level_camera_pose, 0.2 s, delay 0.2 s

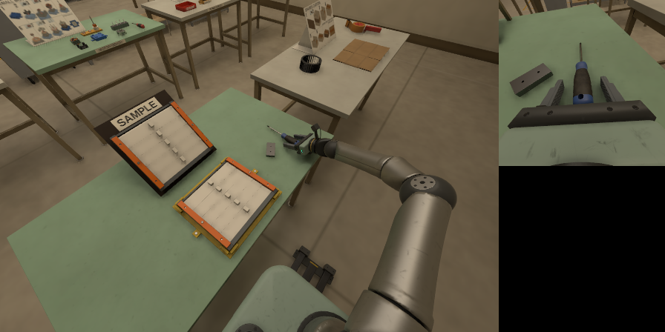R 203 697 662, -62 45 64, 72 0 69, 71. Base. Camera 711, 0 81 59, 100 0 0
R551674415438545564572500569071 B500500500

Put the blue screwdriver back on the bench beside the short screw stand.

R551674416438546564572501569090
